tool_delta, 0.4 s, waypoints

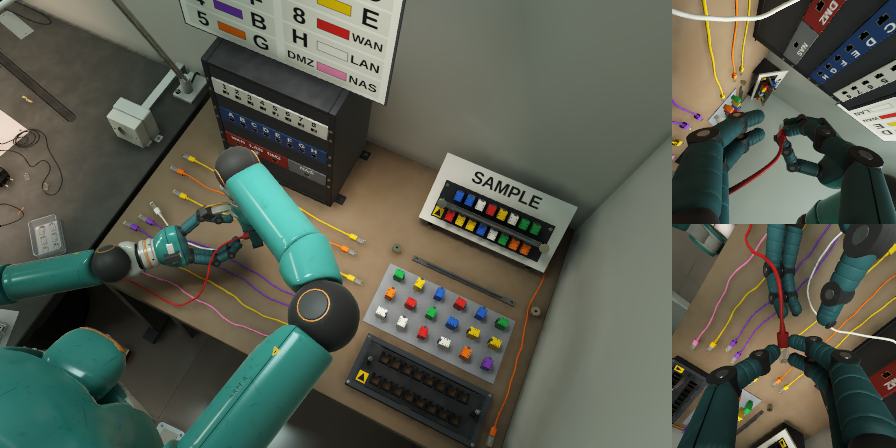R -130 997 459, 0 100 -1, -32 1 95, 7, tips 0 -13 145, 12 12 146, -12 11 147. L -181 1022 468, 95 1 31, -16 -85 51, 43, tips 0 30 145, 12 -29 147, -12 -29 147. Base. Camera 1171, 3 90 43, 100 -3 0

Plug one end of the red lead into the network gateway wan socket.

R500500500500500500493t500509496i500493497m500494497 L476499506504497504491t500496501i500505500m500506500 B500500500
